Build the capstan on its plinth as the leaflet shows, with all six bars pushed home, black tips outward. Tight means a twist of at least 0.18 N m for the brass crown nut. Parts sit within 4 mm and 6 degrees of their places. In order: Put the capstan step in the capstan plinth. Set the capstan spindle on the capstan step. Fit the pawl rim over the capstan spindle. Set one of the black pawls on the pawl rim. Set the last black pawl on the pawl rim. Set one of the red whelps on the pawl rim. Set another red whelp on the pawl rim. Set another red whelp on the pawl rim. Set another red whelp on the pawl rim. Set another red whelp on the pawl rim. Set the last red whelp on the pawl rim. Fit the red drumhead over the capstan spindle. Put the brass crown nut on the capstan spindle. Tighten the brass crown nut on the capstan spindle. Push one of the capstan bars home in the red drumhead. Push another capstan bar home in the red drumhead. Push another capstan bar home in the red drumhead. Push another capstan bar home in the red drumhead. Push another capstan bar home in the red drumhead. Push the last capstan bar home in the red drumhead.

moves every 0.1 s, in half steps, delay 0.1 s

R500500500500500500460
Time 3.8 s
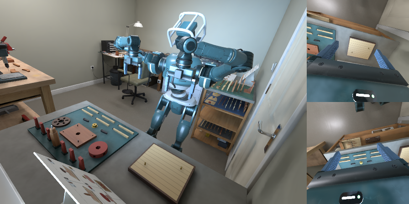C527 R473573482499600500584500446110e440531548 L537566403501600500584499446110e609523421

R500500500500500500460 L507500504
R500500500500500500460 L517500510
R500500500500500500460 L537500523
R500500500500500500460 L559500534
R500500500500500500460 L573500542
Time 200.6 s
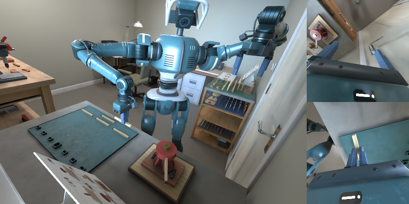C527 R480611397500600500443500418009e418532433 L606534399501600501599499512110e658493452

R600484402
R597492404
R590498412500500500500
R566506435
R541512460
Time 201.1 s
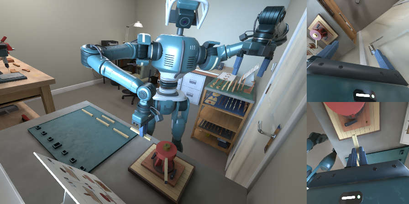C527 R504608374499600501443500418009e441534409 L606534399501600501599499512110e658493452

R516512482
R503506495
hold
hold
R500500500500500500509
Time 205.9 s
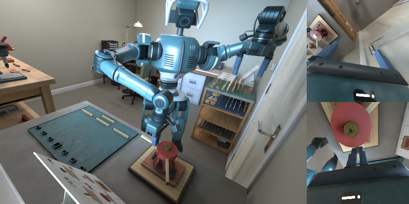C527 R515609366497600502444500417010e454535402 L606534399501600501599499512110e658493452

R500500500500500500510
R500500500500500500508
hold
hold
hold
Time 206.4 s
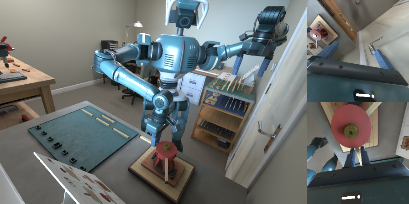C527 R515609366497600502444500417018e454535402 L606534399501600501599499512110e658493452

hold
hold
hold
R496486502
R489470510
R469462530
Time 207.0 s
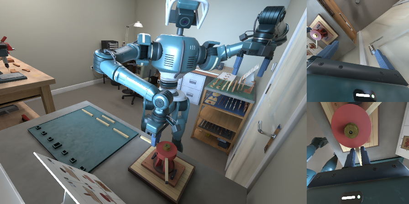C527 R514607366497600502444500417018e452534403 L606534399501600501599499512110e658493452

R449466553498500499503
R430480572
R417498585499500497500
R413512592
R413520592501502498500
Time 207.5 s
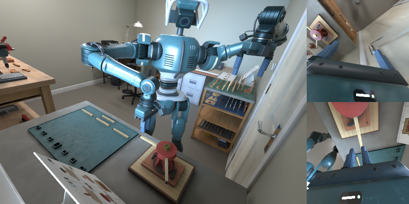C527 R498602382499600500444499417021e430531418 L606534399500600501599499512110e658493452

R417532590501502498500
R419546586499500497500
R427564577
R436580566
R453594549500502500500e481510538
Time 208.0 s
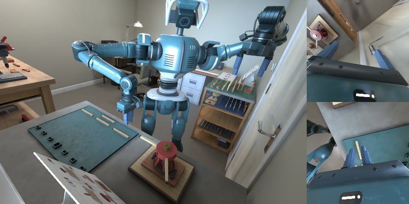C527 R478612402500600499443500417021e416534438 L606534399500600501599499512110e658493452

R468596532
R485576517500500500500
R493550507
R499524502
hold
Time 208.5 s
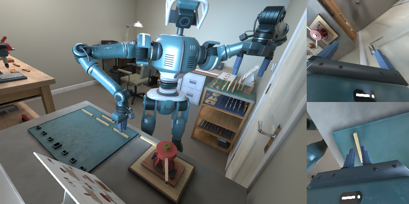C527 R471633410501600499443500418021e414538441 L606534399501600501599499512110e658493452

hold
hold
R499510497
R499520497
R498524499
R498520499
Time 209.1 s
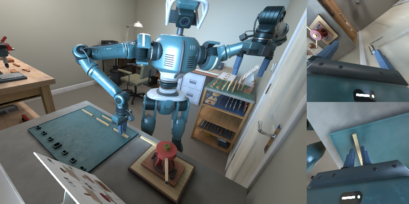C527 R471637410501600499443500418021e415540439 L606534399501600501599499512110e658493452

R500514500
hold
hold
R500498500500500500479
hold
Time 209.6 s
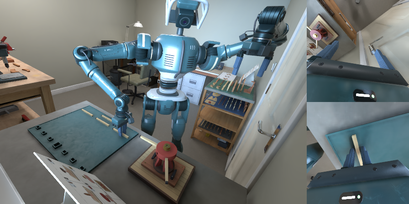C527 R471639410500600499443500418020e416540438 L606534399501600501599499512110e658493452

hold
hold
hold
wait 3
R509486501500504500500
R523468500500510500500
